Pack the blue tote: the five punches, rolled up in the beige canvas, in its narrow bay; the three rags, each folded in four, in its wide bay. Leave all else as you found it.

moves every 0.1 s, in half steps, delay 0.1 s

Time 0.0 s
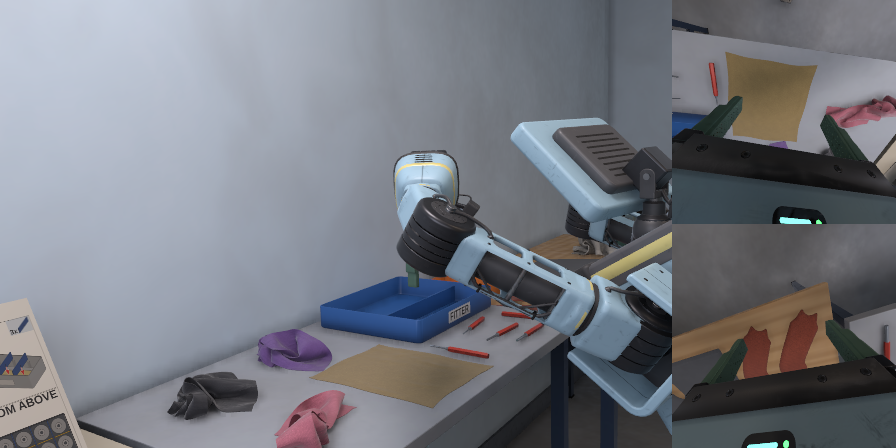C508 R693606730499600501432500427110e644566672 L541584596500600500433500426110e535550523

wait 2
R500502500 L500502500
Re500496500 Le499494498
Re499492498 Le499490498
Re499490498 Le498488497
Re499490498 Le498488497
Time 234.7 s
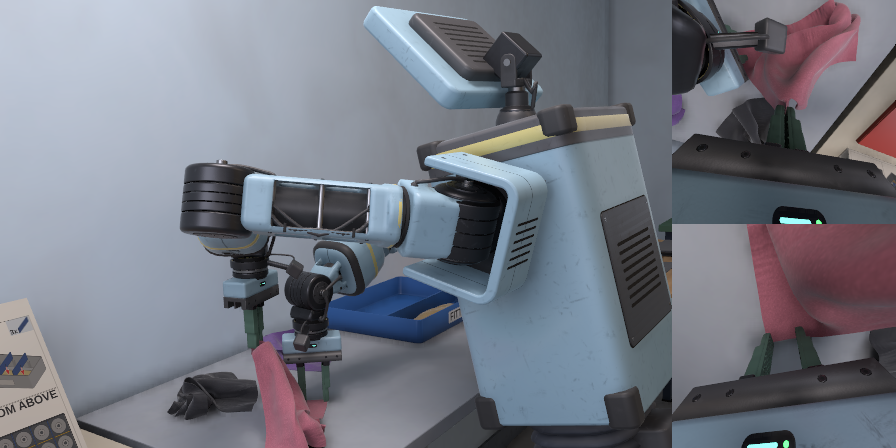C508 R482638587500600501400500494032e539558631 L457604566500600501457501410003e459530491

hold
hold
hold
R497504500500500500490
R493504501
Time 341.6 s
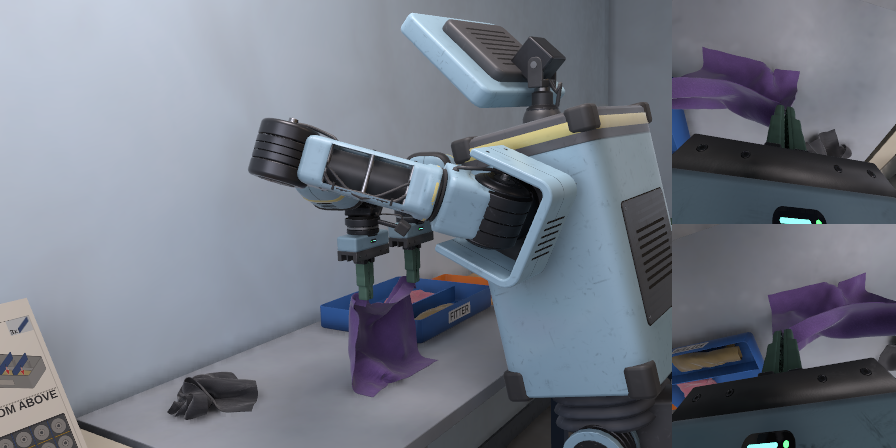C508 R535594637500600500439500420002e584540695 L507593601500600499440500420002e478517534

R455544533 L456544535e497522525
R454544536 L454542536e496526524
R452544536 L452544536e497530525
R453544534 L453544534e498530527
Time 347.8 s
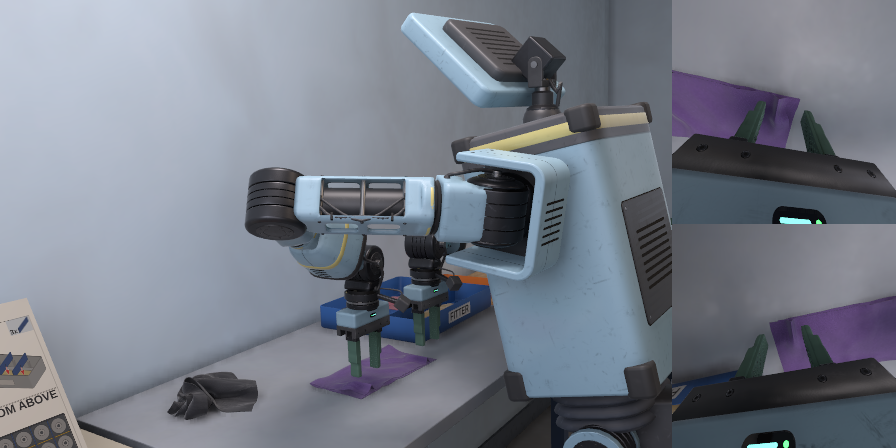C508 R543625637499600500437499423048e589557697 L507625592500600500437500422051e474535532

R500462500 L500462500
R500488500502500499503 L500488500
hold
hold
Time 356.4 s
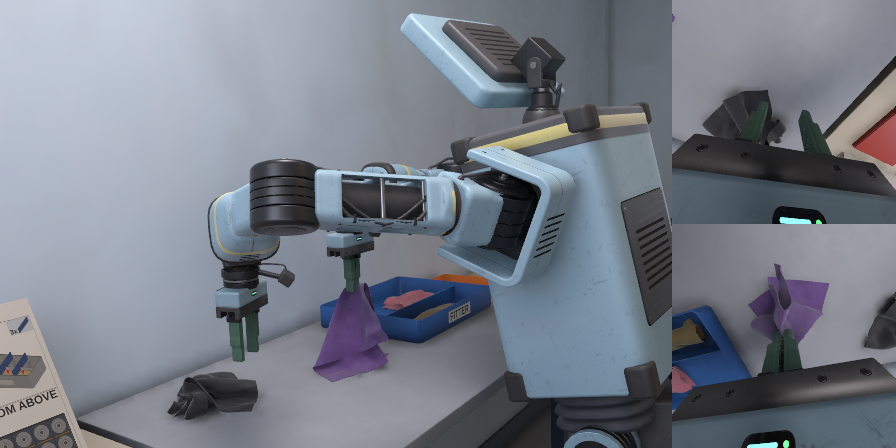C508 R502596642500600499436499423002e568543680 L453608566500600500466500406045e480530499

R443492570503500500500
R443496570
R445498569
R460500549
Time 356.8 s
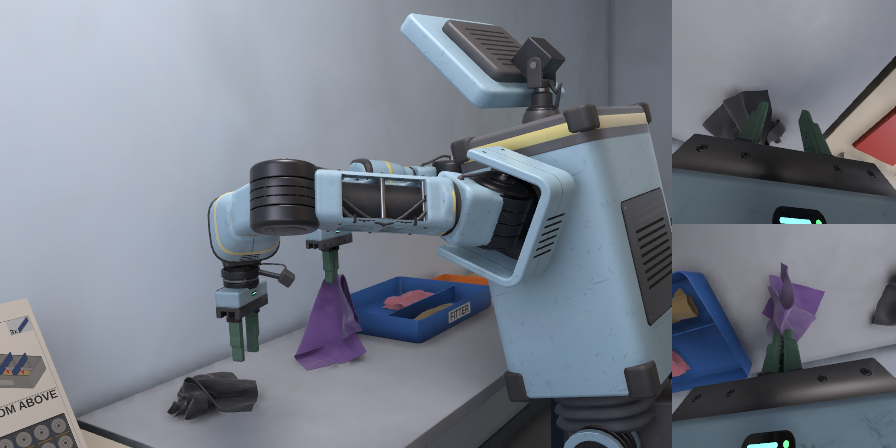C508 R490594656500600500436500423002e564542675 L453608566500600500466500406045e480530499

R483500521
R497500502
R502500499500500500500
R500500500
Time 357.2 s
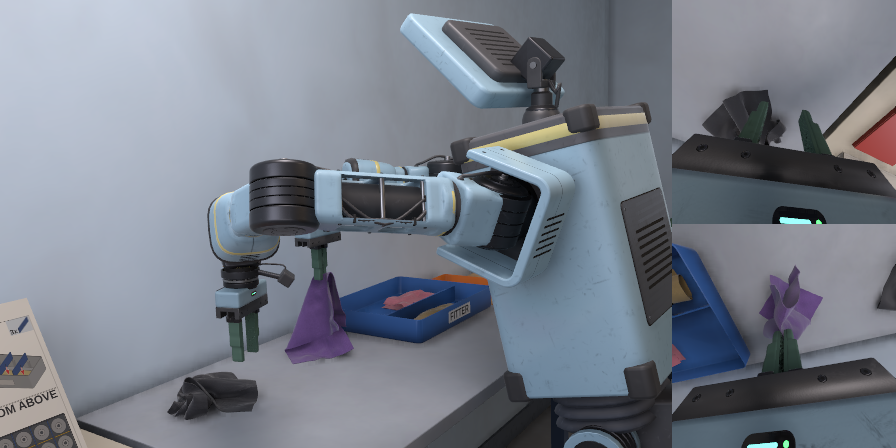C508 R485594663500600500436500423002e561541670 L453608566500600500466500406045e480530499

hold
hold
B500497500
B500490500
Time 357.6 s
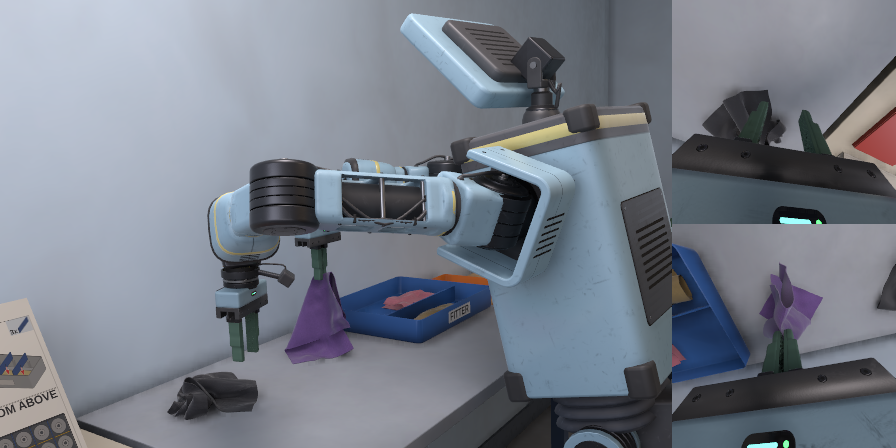C508 R485594663500600500436500423002e561541670 L453608566500600500466500406045e480530499

B500481501
B500475501
B500471501
B500470502
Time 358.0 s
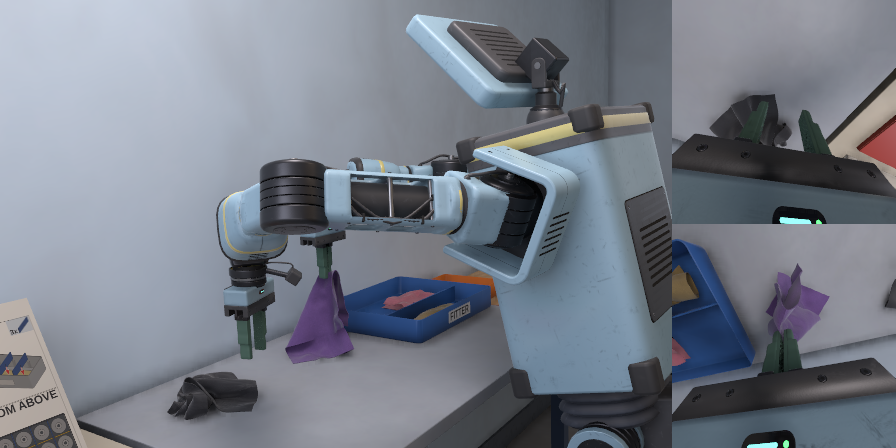C508 R489594668500600500437500423002e565541675 L457608572500600500466500406045e484530504

B500471502
L499500498 B500476501
B500482500
B500490500
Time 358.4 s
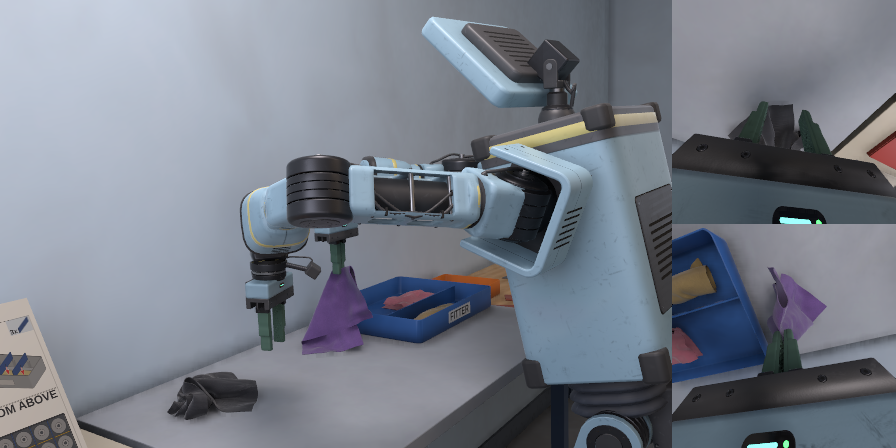C508 R496594678500600500437500422002e573541685 L465608581500600500466500406045e492530514

hold
hold
hold
hold
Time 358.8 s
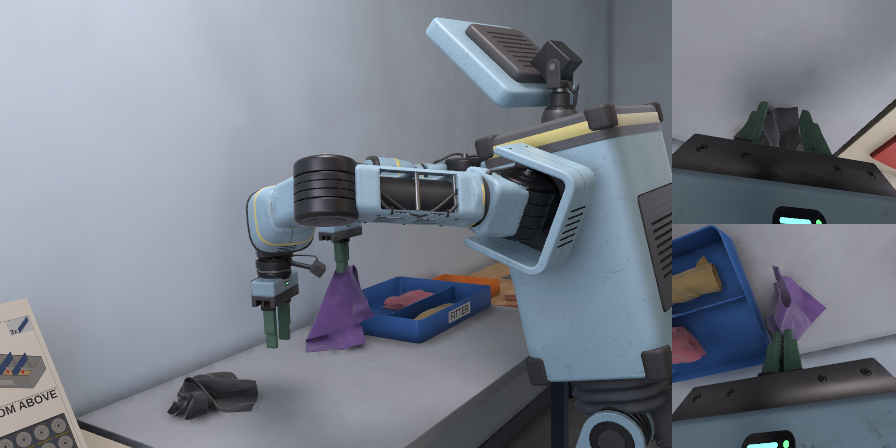C508 R497594680500600500437500422002e574541687 L466608583500600500466500406045e494530516

hold
hold
hold
hold
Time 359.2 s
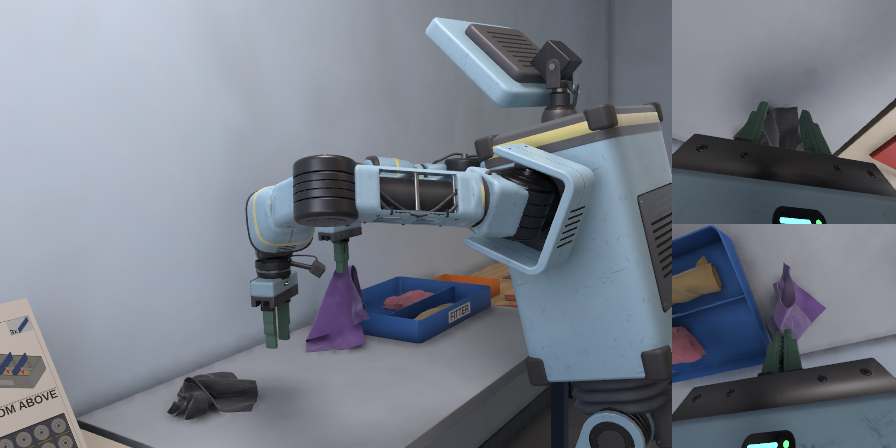C508 R498594680500600500437500422002e574541687 L466608583500600500466500406045e494530515

hold
R499506528
R499514557
R505520565
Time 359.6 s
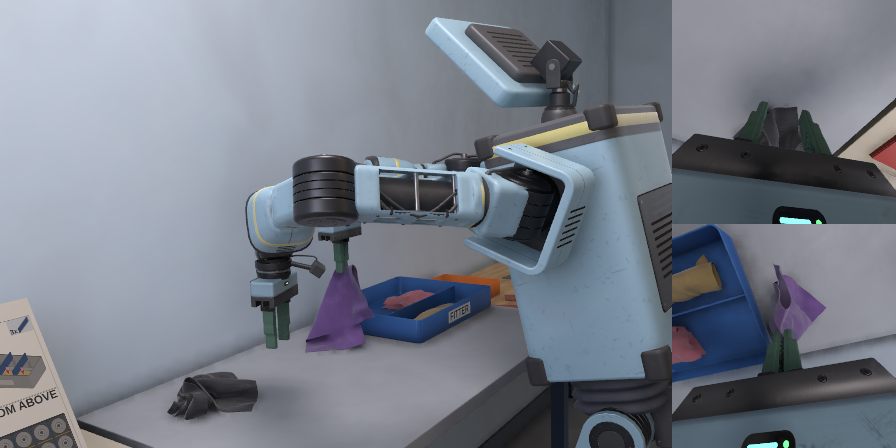C508 R497594682500600500437500422002e574542687 L466608583500600500466500406045e494530515

R513524559
R522528554497500502500
R532534551494500505500
R538538551492500506500
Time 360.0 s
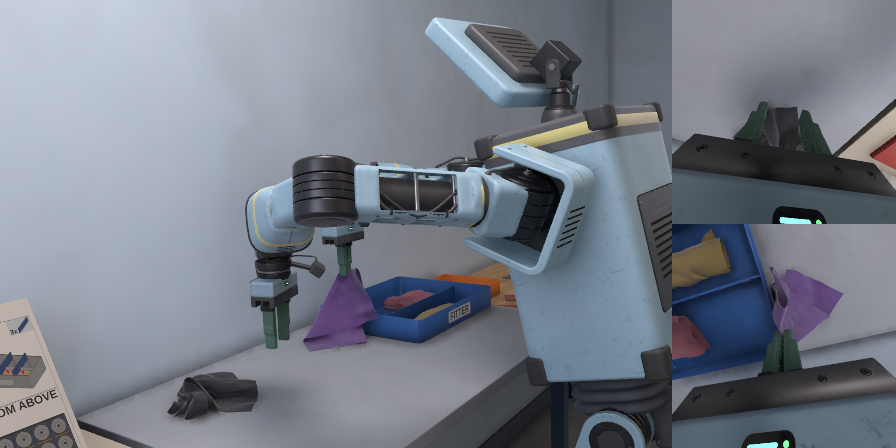C508 R500600695499600499437499422002e577544692 L466608583500600500466500406045e494530515

R541542552491500507500
R542542553491500507500
R544542559491500505500
R545540561491500505500
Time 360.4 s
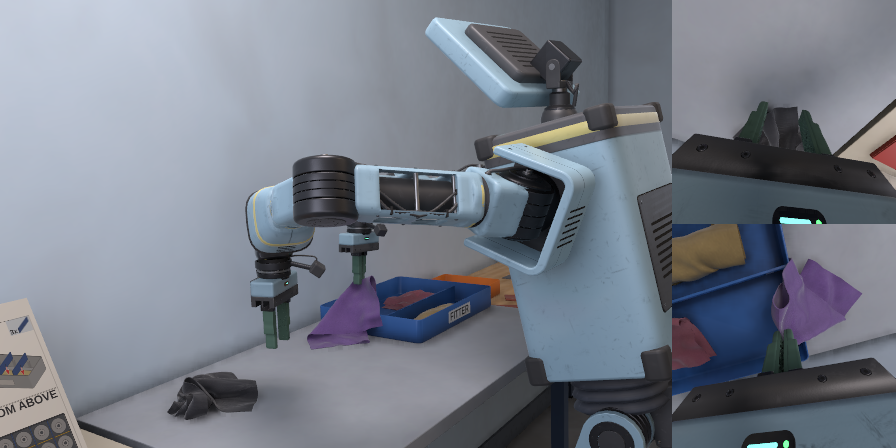C508 R509609706494600493437491423002e589550705 L466608583500600500466500406045e494530515

R547538562492500506500
R545536561492500506500
R544534559492502506500
R542532556494502505500
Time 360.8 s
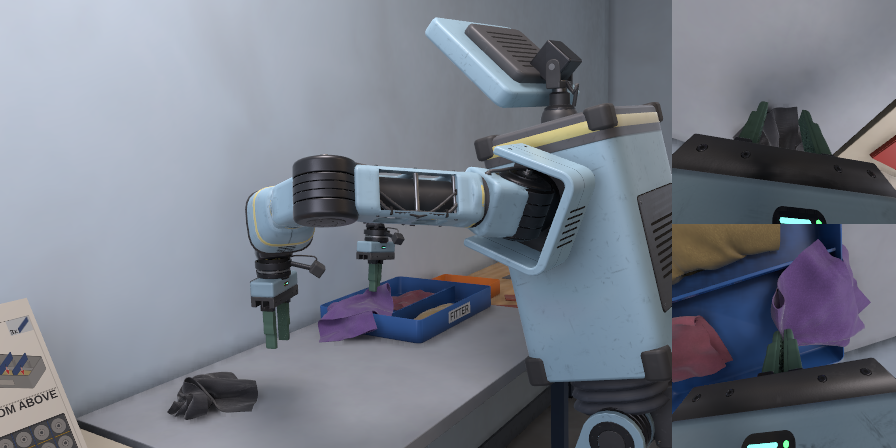C508 R519617720490599486438483424002e600555714 L466608583500600500466500406045e494530515

R539528553495500504500
R537526550
R537526547498500501500
R536524546498500501500
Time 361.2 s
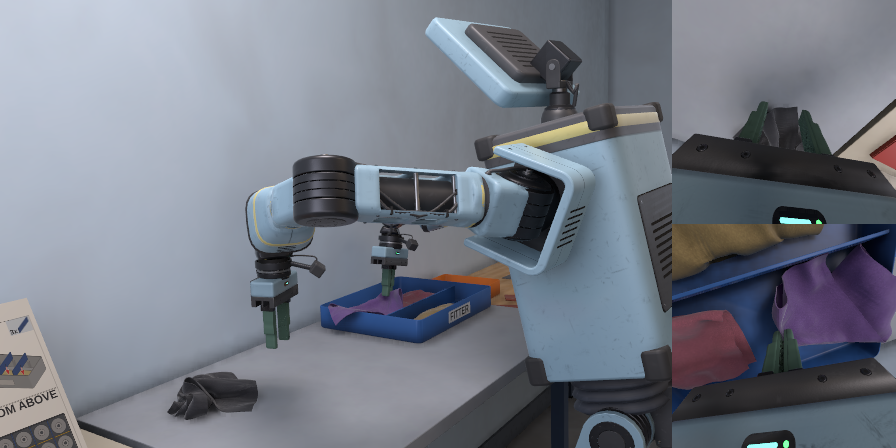C508 R528623732487598483438479425002e607559718 L466608583500600500466500406045e494530515

R533520545497500502500
R531518542
R527516537498500501500
R517510522
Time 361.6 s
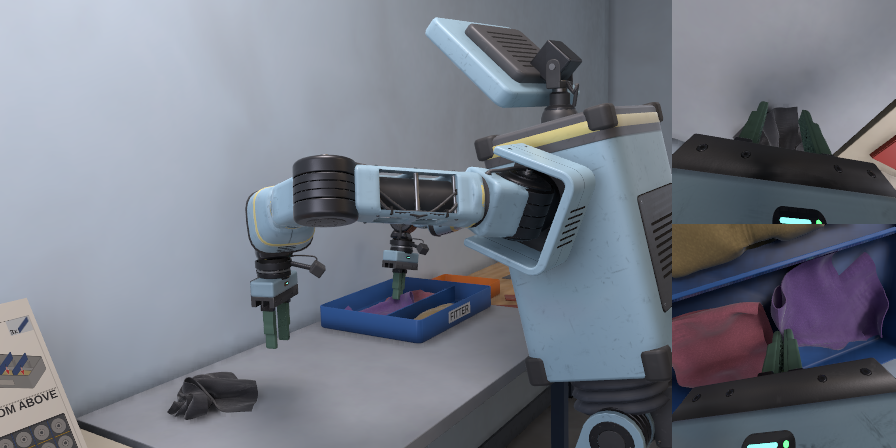C508 R535628741486597481438476425002e612561719 L466608583500600500466500406045e494530515

R505504506
hold
hold
hold
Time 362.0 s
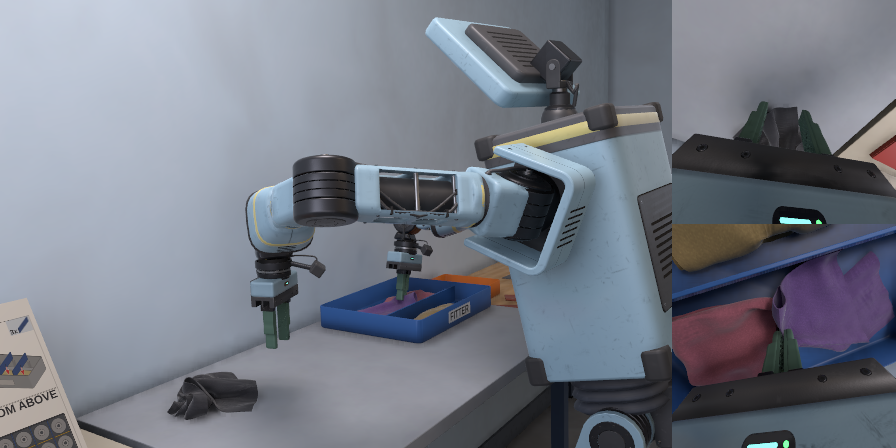C508 R537629744485597481439476425002e612562719 L466608583500600500466500406045e494530515

R499482498502500499500
R498462497505500496500
R496452495506500495500
R495452494505500493500
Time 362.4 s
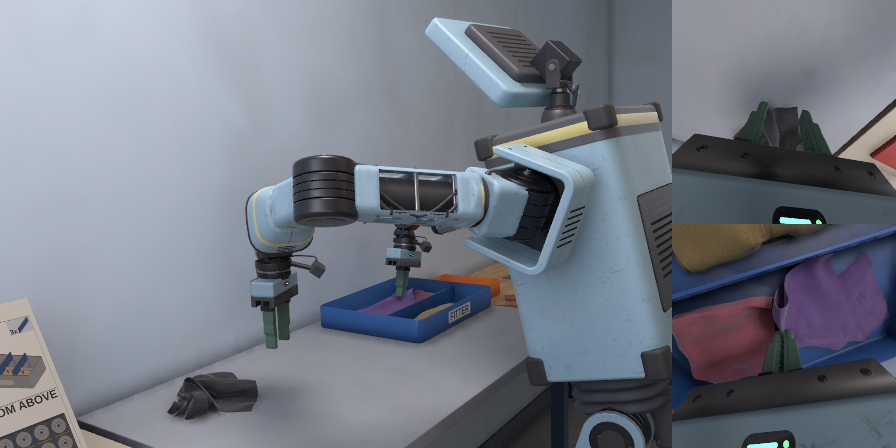C508 R537625744486598483438478425002e613560720 L466608583500600500466500406045e494530516

R494448492505500493500
R491444489506500495500
R489444486506500495500
R488440481505500496500
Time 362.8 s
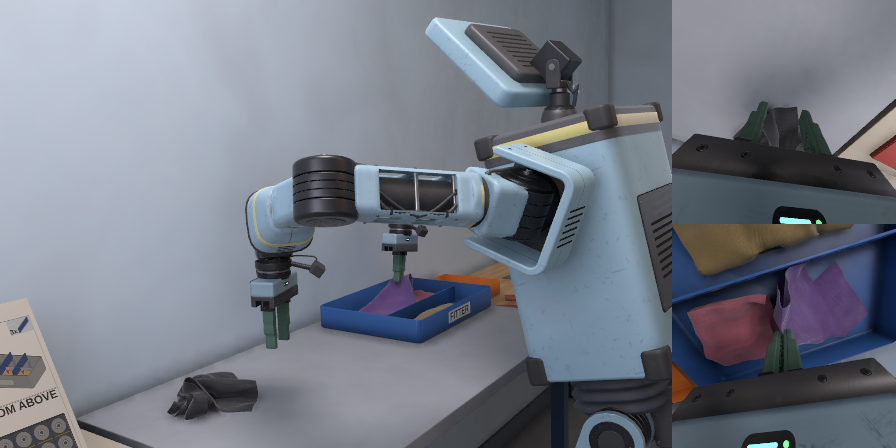C508 R536614742491599487437484424002e612554721 L466608583500600500466500406045e494530516

R485436474505500496500
R482434471505500496500
R480430468506500495500
R481428466506500495500
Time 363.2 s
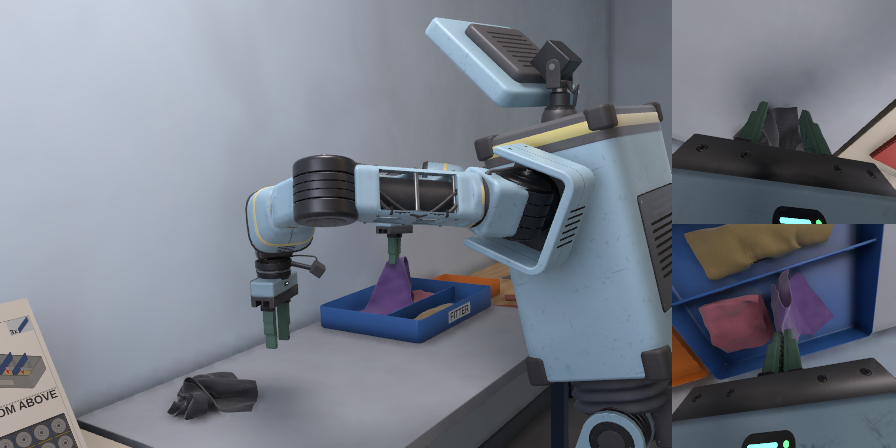C508 R532600737493599491437489423002e610547721 L466608583500600500466500406045e494530516

R483428465505500496500
R483426465505500496500
R484418464505500496500
R486410466
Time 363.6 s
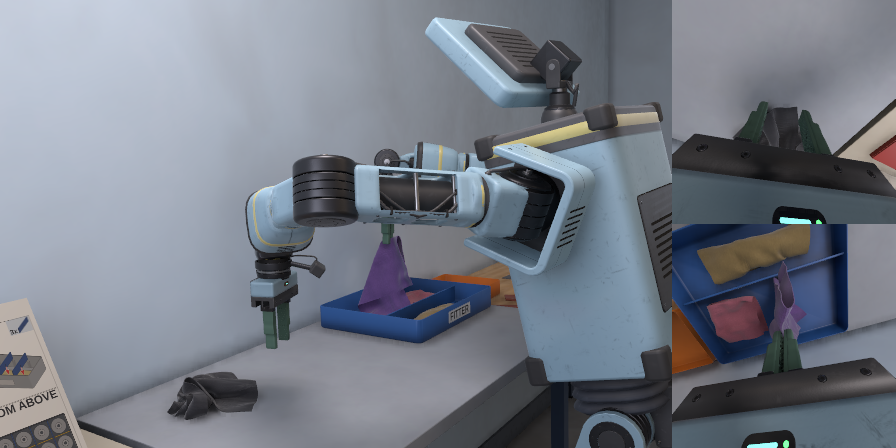C508 R529584729497600495436494423002e605539718 L466608583500600500466500406045e494530516

R488406466503498498500
R490408462503500498500
R491424459505500496500
R490446455
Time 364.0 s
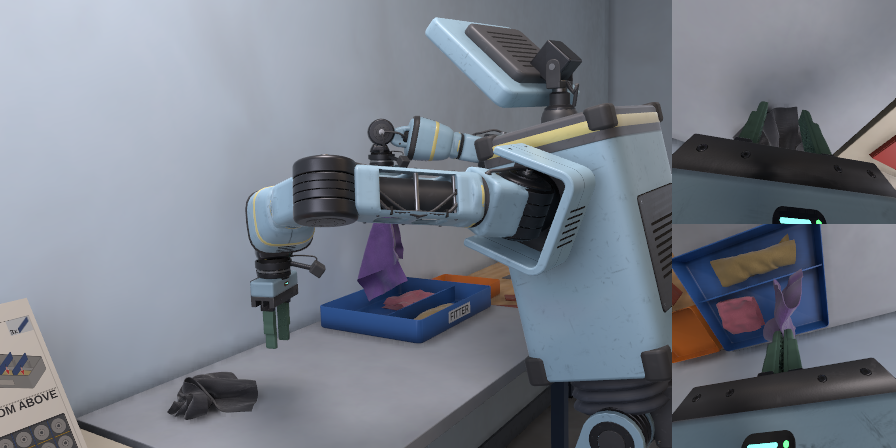C508 R526564721498600498437497423002e601529714 L466608583500600500466500406045e494530516

R489472450
R488488446e487484487
R487496441e489478486
R486498437e488478484
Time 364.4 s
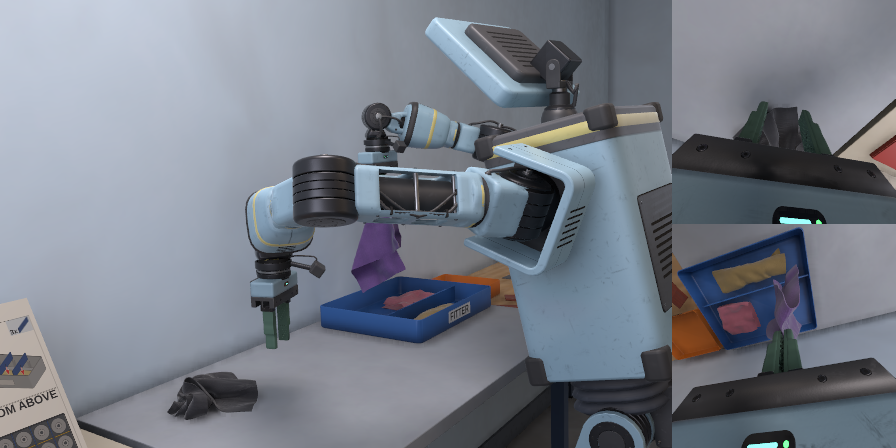C508 R523557711500600499437499423002e597524711 L466608583500600500466500406045e494530516

R487498432
R487498429
R486498427
R486498424
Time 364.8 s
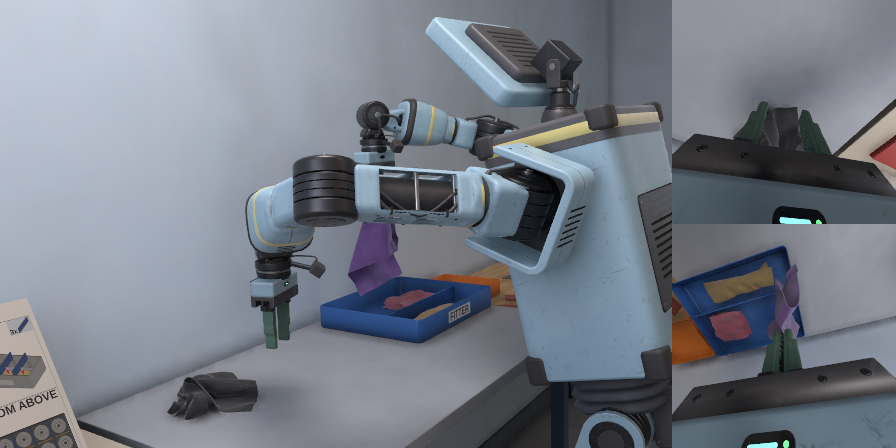C508 R520556696500600499437499423002e594520707 L466608583500600500466500406045e494530516

R486498417
R485498413
R485498410
R485500407
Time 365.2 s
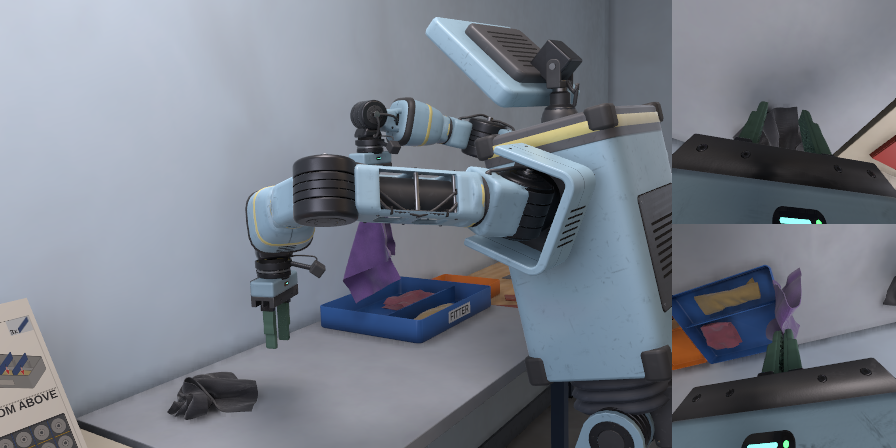C508 R517556678500600499437499423002e588520701 L466608583500600500466500406045e494530516

R486500402
R487500406
R491498441
hold
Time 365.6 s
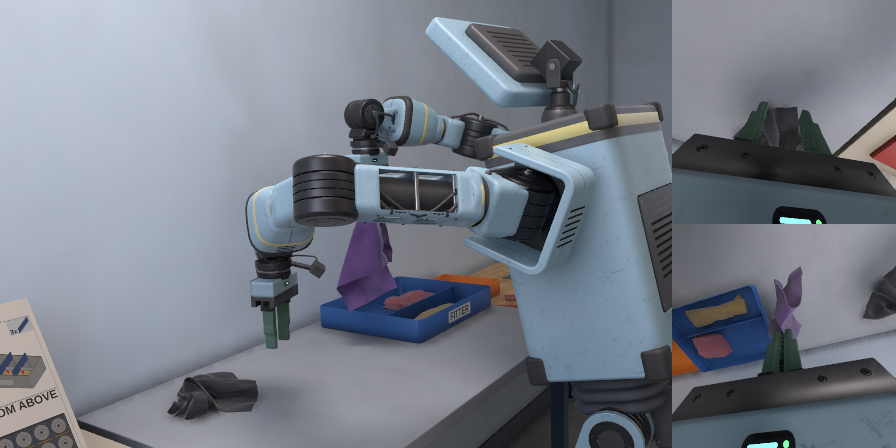C508 R514556658500600500437499423002e581518691 L466608583500600500466500406045e494530516

hold
hold
hold
hold
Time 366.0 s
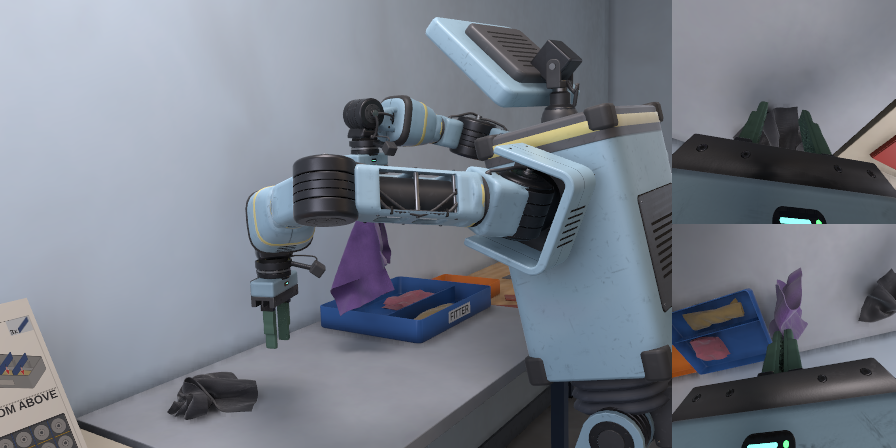C508 R514556655500600499437499423002e580518690 L466608583500600500466500406045e494530516

R499500498
hold
hold
hold
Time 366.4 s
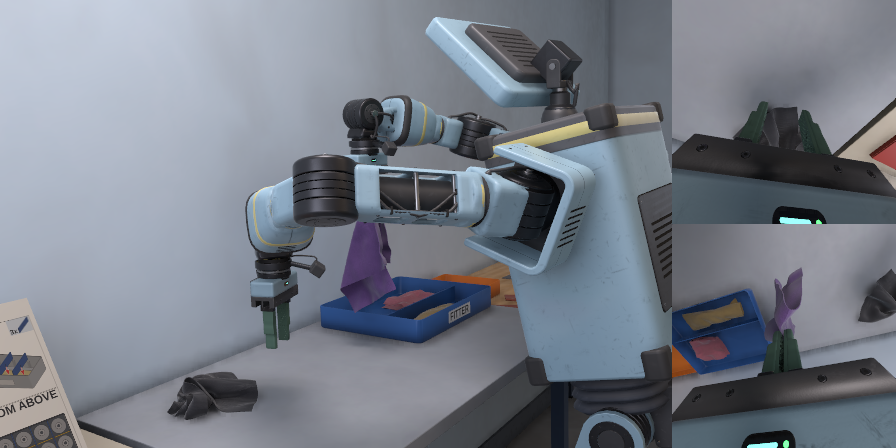C508 R513556655500600499437499423002e580518690 L466608583500600500466500406045e494530516

hold
B500503500
B500509500
B500517499
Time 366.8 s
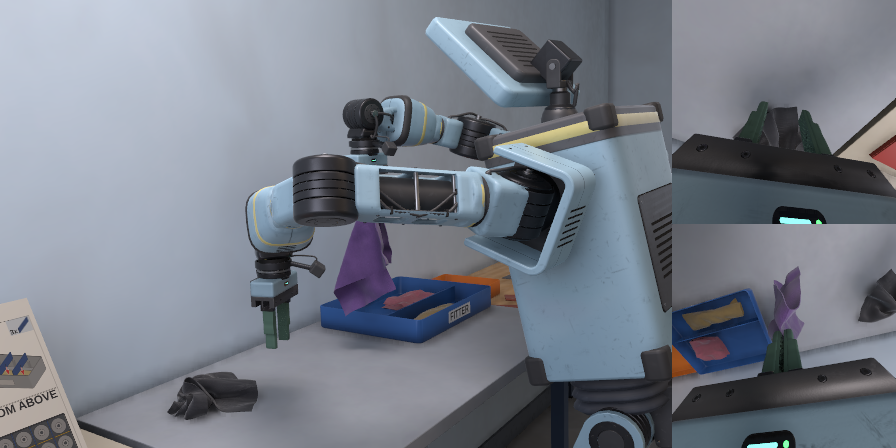C508 R513556655500600499437499423002e580518690 L466608583500600500466500406045e494530515

R495502494502500499500 B499523499
B499528499
R500500497 B500530500
B500529499
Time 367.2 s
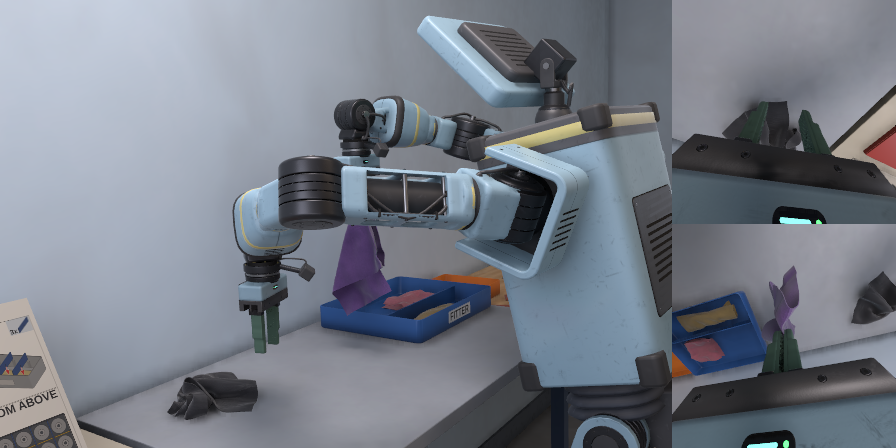C508 R508556647500600499437500423002e574518682 L460608575500600500466500406045e488530508

B500525499
B499518499
B499510500
hold
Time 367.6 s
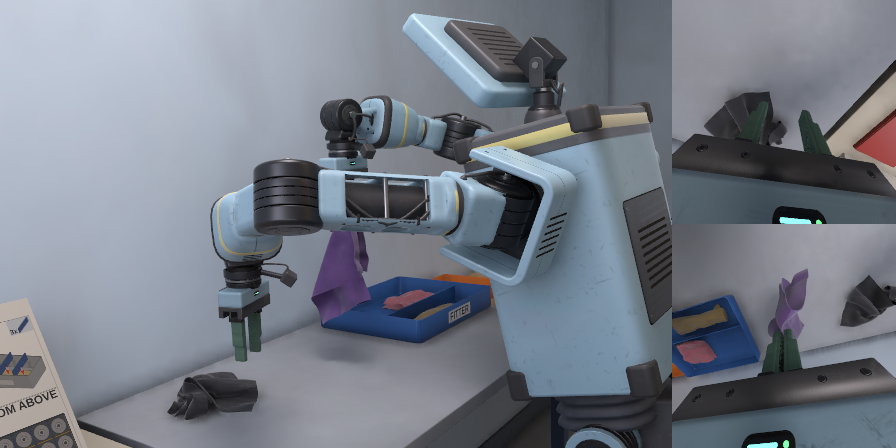C508 R501556638500600500436500423002e568518673 L453608567500600500466500406045e481530499

hold
hold
hold
hold
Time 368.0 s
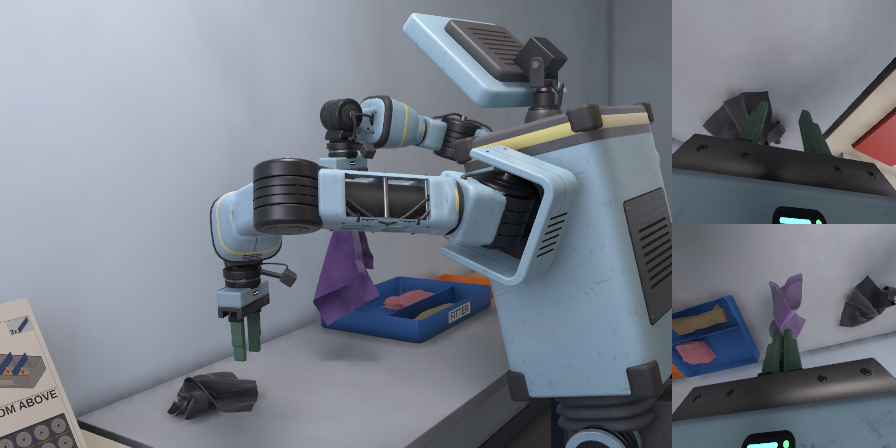C508 R501556638500600499436500423002e568518673 L454608567500600500466500406045e481530499

hold
hold
hold
hold
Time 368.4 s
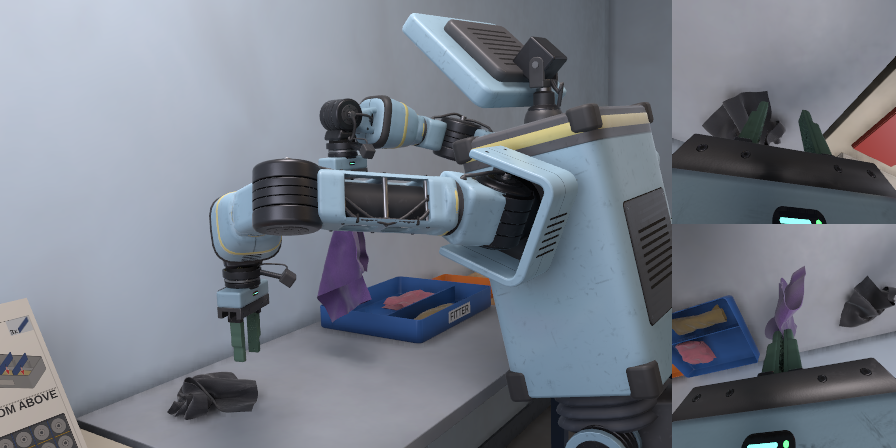C508 R501556638500600500436500423002e568518673 L454608566500600500466500406045e481530499

hold
hold
hold
hold
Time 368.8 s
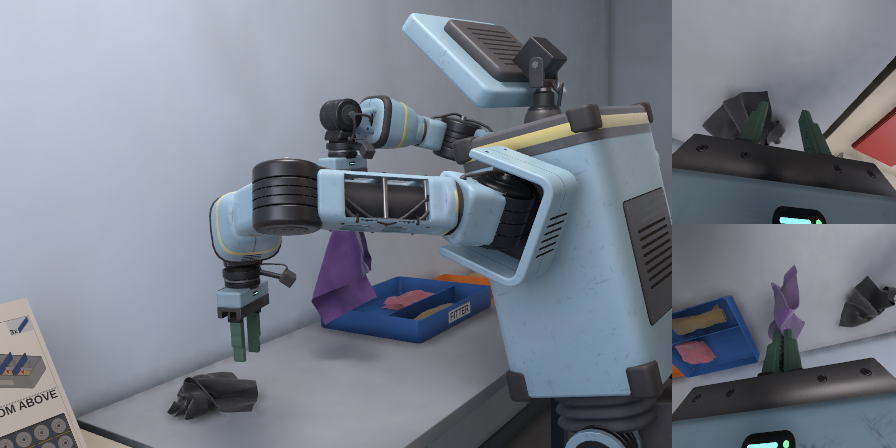C508 R501556638500600500436500423002e568518673 L453608566500600500466500406045e481530499

hold
hold
hold
hold
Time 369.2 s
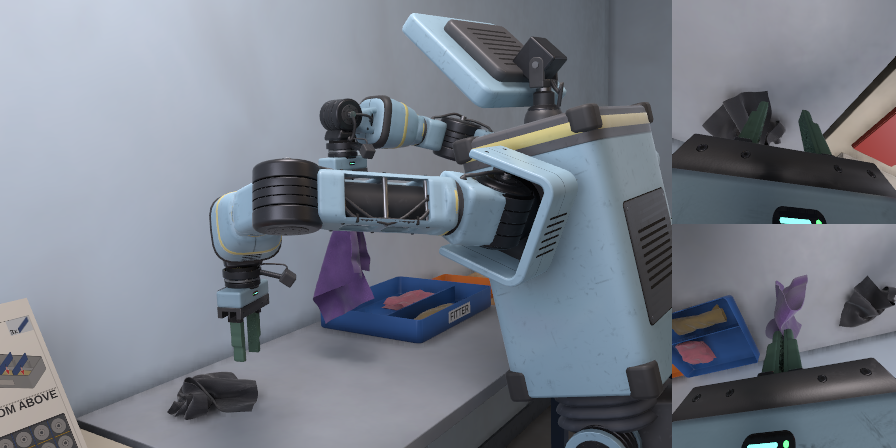C508 R501556638500600500436500423002e568518673 L453608566500600500466500406045e481530499

hold
hold
hold
hold
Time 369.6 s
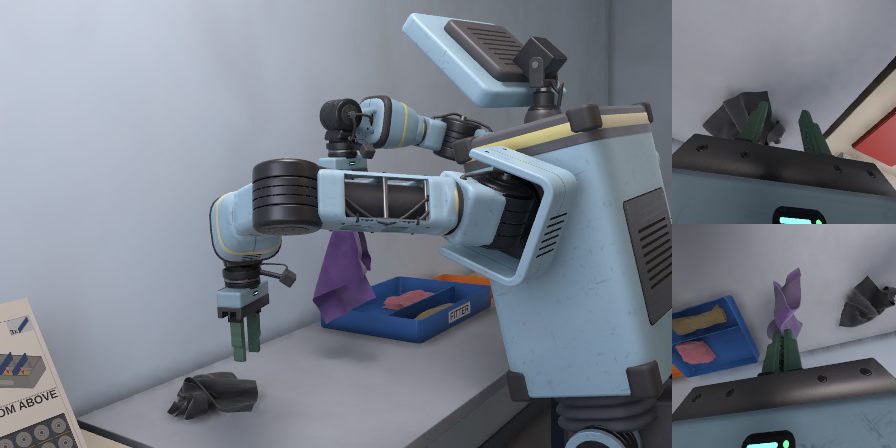C508 R501556638500600500436500423002e568518673 L453608566500600500466500406045e481530499

hold
hold
hold
hold
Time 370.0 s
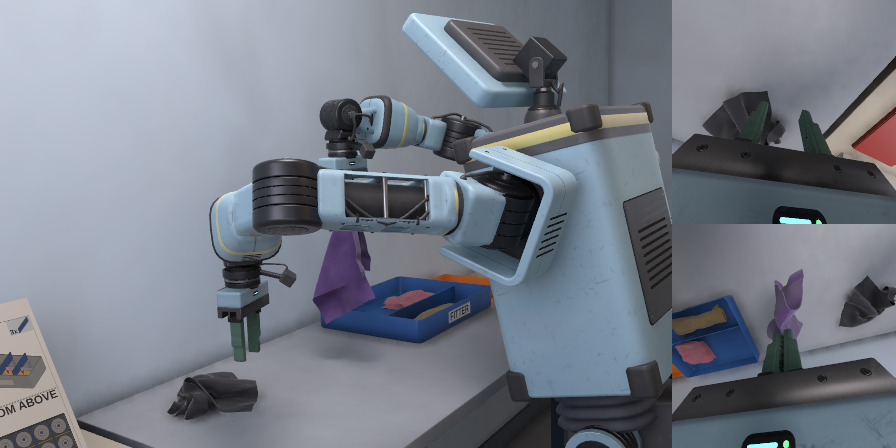C508 R501556638500600500436500423002e568518673 L453608566500600500466500406045e481530499

hold
hold
hold
hold
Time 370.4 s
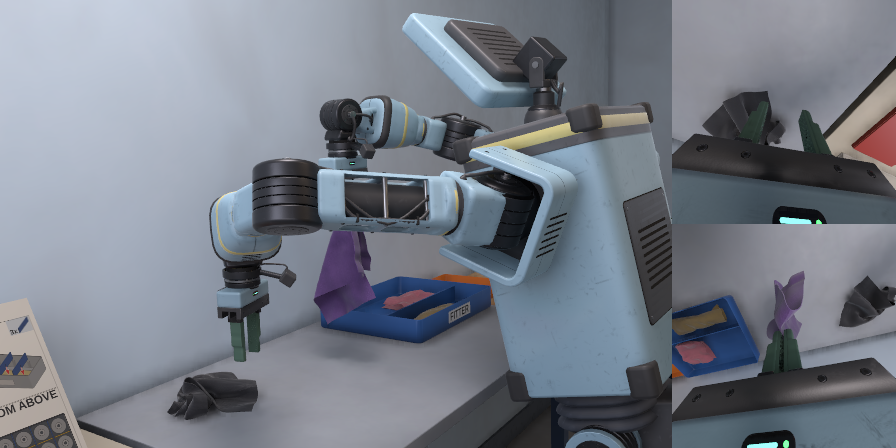C508 R501556638500600500436500423002e568518673 L453608566500600500466500406045e481530499

hold
hold
hold
R526502472 L504498499500502500500
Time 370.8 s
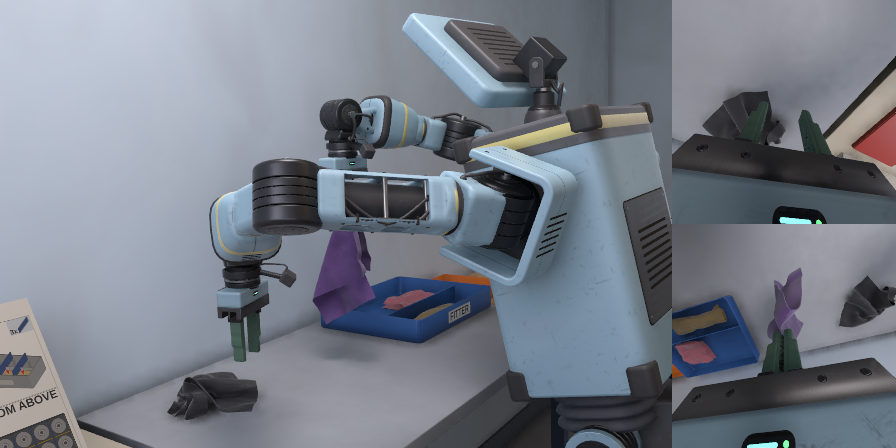C508 R501556638500600500436500423002e568518673 L453608566500600500466500406045e481530499

R553502445 L508498501
R563504438 L511496501500502500500
R558508441 L513498500500504500500
R550512448 L512498503500504500500
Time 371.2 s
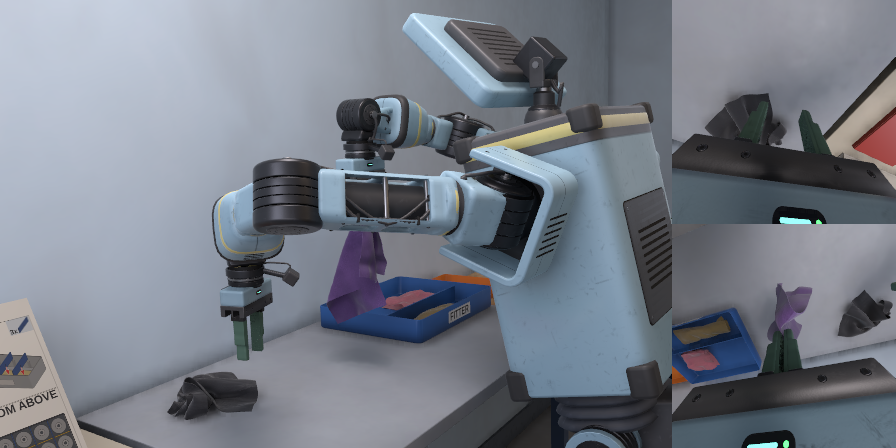C508 R512557627499600500436500423002e570518675 L455608566500600500464500407045e481530498

R546514451 L511498504
R539516456 L511498504500502500500
R536518462 L512498503500504500500
R530520466 L514498504500504500500
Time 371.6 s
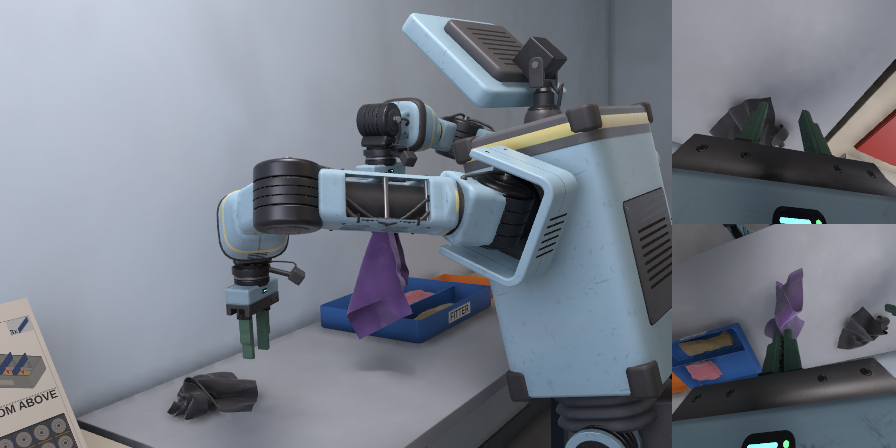C508 R521560617500600500436500423002e570518675 L458607567500600500462500408045e481530498

R523524471 L514500504500504500500
R518536478 L514500504
R515550480 L515500506500502500500
R512562483e493522501 L513498507500504500500
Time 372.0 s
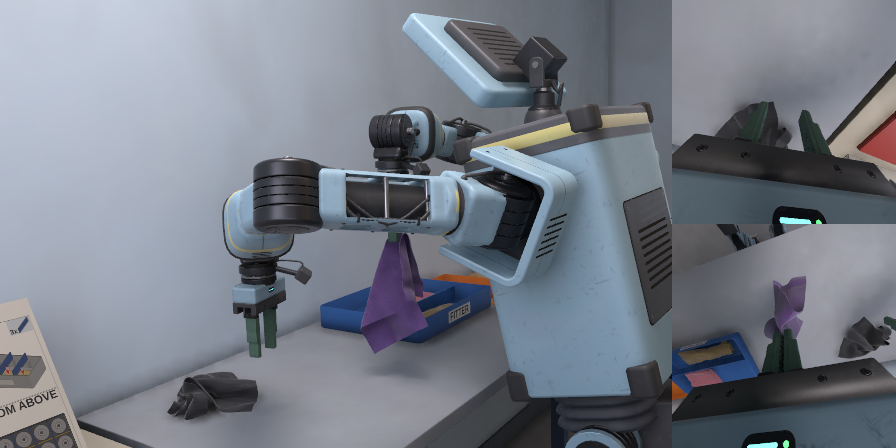C508 R526567611500600500436500423002e568520675 L461607568500600500460500408045e481530498

R507566489 L513498507
R493558501 L515500506500504500500
R480550510 L516500508
R469546522 L515500509500504500500
